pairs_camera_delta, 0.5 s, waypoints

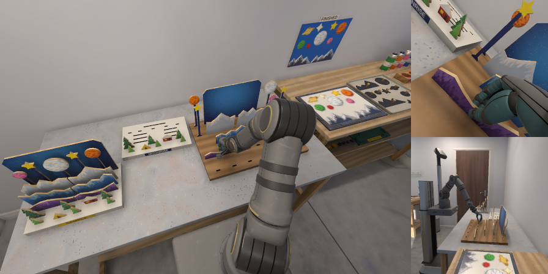R 81 70 888, -1 65 76, -31 -72 62, 2, tips 13 33 105, 18 47 105, 4 47 106. Base. Head -18 49. Camera 760, 0 -66 -75

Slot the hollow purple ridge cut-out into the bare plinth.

position x=-23 y=-33 z=-23 grip=-2 thumb thumb_x=+1 thumb_y=+10 thumb_z=-3 index index_x=-1 index_y=-6 index_z=-2 middle middle_x=+0 middle_y=-3 middle_z=-1
